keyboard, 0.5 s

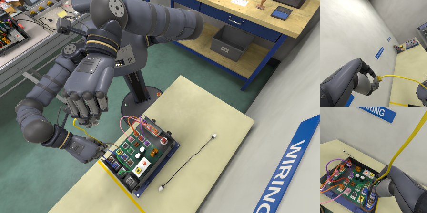R -277 586 115, 18 96 21, 79 -2 -61, 0, tips 16 40 125, 16 52 126, 6 44 70, -10 40 62, -21 39 56. L -175 289 115, -12 85 -52, 18 53 83, 4, tips 14 -32 124, 16 -58 125, 7 -45 62, -10 -43 56, -22 -42 51. Base. Camera 862, -7 90 43, 100 8 0

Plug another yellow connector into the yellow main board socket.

R> f44 w2 i1 e1 j2 middle 0 0 -5 ring 0 1 -3 little -1 1 -4 L> d47 f83 w15 k2 e3 j1 x4
